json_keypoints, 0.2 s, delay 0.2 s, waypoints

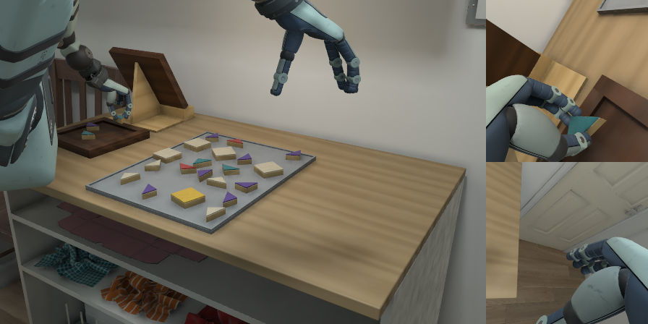R 480 -250 337, 0 0 -100, 100 0 0, 81, tips 13 -10 103, 18 89 104, 3 90 105, -11 90 102. L 271 583 70, 0 -1 -100, -91 -42 0, 17, tips 13 -24 105, 20 -53 106, 6 -54 106, -8 -35 50. Base. Camera 196 -854 499, 28 88 -38, 96 -30 0
{"right": {"points": [479.9, -250.0, 457.4, 429.5, -249.9, 337.4, 530.1, -249.9, 337.3], "thumb": [12.5, -10.3, 103.3], "index": [17.8, 89.0, 104.3], "middle": [3.3, 89.6, 105.3], "ring": [-10.6, 89.9, 102.2]}, "left": {"points": [270.7, 583.7, 189.7, 254.3, 575.1, 69.6, 288.1, 590.8, 69.7], "thumb": [12.7, -23.7, 104.6], "index": [20.4, -53.0, 105.6], "middle": [5.5, -53.9, 105.8], "ring": [-8.3, -34.8, 50.2]}, "base": [0.0, 0.0, 0.000]}

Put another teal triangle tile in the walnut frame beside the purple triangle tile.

{"right": {"points": [480.3, -250.3, 457.0, 430.0, -250.2, 337.0, 530.6, -250.2, 337.0]}, "left": {"points": [236.1, 606.3, 179.7, 227.1, 599.8, 59.6, 246.0, 612.8, 59.7], "thumb": [13.4, -29.8, 103.3], "index": [19.1, -50.2, 105.0], "middle": [5.5, -50.9, 105.2], "ring": [-8.3, -34.9, 50.1]}, "base": [0.3, -0.1, 0.000]}
